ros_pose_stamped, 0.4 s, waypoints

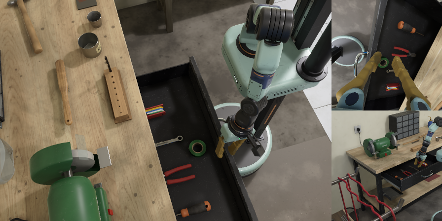R 241 270 175, 28 17 -94, 96 1 28, 28. Camera 461 531 1117, -8 -43 -90, -96 27 -5
pose: {position: {x: 0.2408, y: 0.2699, z: 0.1746}, orientation: {x: 0.686, y: 0.708, z: 0.161, w: 0.040}}
gripper: {position: 0.0281}

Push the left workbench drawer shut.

pose: {position: {x: 0.1666, y: 0.2820, z: 0.1634}, orientation: {x: 0.688, y: 0.697, z: 0.131, w: 0.156}}
gripper: {position: 0.0091}
